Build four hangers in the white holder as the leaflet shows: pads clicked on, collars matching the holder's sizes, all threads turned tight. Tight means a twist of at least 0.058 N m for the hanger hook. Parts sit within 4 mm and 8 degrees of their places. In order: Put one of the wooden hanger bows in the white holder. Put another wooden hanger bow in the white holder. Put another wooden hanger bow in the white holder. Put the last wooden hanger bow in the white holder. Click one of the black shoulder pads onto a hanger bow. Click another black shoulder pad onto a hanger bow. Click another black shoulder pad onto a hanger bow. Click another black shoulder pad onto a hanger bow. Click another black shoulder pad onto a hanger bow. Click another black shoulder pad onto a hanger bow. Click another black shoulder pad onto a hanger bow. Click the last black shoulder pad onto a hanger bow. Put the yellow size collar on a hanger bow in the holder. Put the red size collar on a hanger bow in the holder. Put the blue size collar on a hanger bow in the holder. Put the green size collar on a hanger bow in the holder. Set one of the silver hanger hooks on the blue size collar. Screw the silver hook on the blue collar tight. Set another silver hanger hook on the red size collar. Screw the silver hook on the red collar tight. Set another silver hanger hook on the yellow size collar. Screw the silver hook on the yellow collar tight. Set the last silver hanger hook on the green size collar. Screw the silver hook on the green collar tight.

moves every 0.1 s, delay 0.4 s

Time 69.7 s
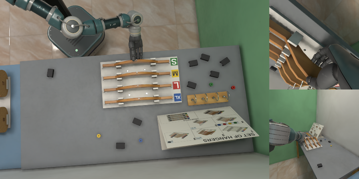C582 R494817336507504400500600504035t515523624i521573625m504572625r488573622l473570610e420765360

Rt501511498i500494499m500497499r500498500
Rt500499500i500501500m500501500r500501500l500501500
Rt500499500i500502500r500502500l500502500
Rt500499500i500502500m500502500r500503500l500503500
Rt500499500i500502500m500503500r500503500l500503500
Rt500495499i500505500m500506500r500505500l500507500
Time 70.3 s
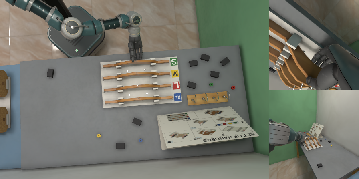C582 R493818336507504400502600505036t515521624i521573625m504572625r488573622l473570610e420766360

Rt500490499i500509500m500509500r500508500l500512500
Rt500492500i500506500m500506500r500505500l500509500
Rt500497501i500502500m500502500l500506499
hold
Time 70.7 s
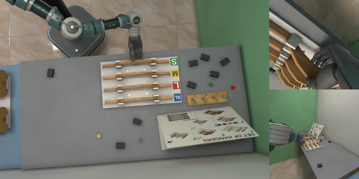C582 R493818336507505400502600505041t515519624i521575625m504574625r488576622l473572610e420766360

Rt500502500
hold
hold
R499499502
